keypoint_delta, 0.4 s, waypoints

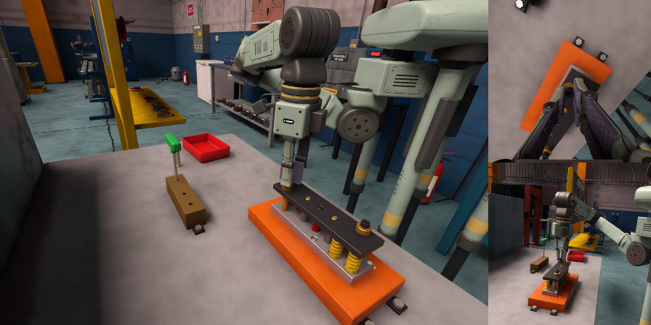R 96 230 405, 0 100 -1, 51 0 86, 12. Base. Camera 364, 1 45 89, 100 -3 0

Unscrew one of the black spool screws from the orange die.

R500500500522500508478500492 B500500500
